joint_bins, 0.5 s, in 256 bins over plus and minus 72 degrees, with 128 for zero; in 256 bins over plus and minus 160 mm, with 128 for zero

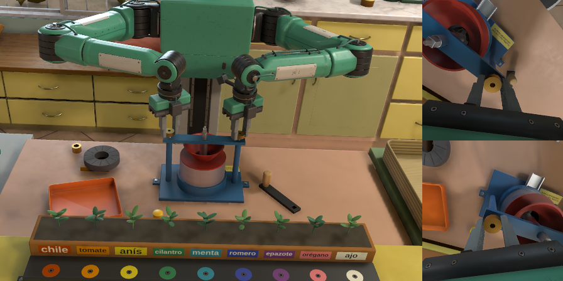R joints 98 32 -91 101 -83 92 -141, 571 -109 976, 0 0 -100, -51 86 0, 29. L joints 98 31 -90 101 97 -92 101, 571 99 976, -1 0 -100, -52 86 0, 29. Torso joints 563. Base. Camera 1823 -74 1791, -83 6 -56, 3 100 6

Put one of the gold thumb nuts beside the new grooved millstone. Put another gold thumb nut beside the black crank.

127 128 130 128 127 129 95 45 130 128 126 128 129 130 161 0 127 128 128 128
